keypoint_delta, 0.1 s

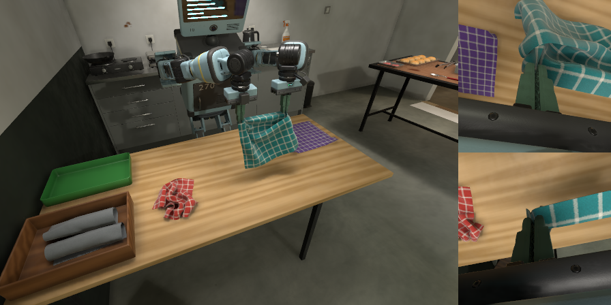R 27 392 763, -2 100 5, 94 0 34, 2. L 211 394 832, 1 100 -5, -93 -1 -36, 2. Base. Camera 681, -2 59 81, 100 4 0

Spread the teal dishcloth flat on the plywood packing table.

R496522511504499501496499498 L495522510497500499505500502 B500500500
